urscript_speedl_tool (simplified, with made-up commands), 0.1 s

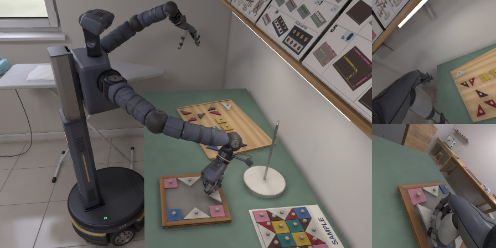R 129 885 826, -3 100 -3, -75 -5 -67, 3, tips 18 34 106, 18 58 108, 6 45 62, -10 42 56, -22 42 51. L 29 522 1547, 0 100 0, -87 0 -49, 96, tips 15 12 123, 21 -106 124, 4 -106 125, -13 -107 122, -28 -104 102. Base. Camera 1740, 1 56 83, 100 -2 0

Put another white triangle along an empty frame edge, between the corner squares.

right: speedl(in_tool([0.000, 0.004, 0.004, 0.00, 0.00, 0.00]), a=5)
right: rq_move(254)
right: set_thumb([0.000, 0.000, 0.000])
right: set_index([0.000, 0.000, 0.000])
right: set_middle([0.000, 0.000, 0.000])
right: set_ring([0.000, 0.000, 0.000])
right: set_little([0.000, 0.000, 0.000])
left: speedl(in_tool([0.000, 0.000, 0.000, 0.00, 0.00, 0.00]), a=5)
left: rq_move(0)
left: set_thumb([0.000, 0.000, 0.000])
left: set_index([0.000, 0.000, 0.000])
left: set_middle([0.000, 0.000, 0.000])
left: set_ring([0.000, 0.000, 0.000])
left: set_little([0.000, 0.000, 0.000])
set_base([0.000, 0.000, 0.00])
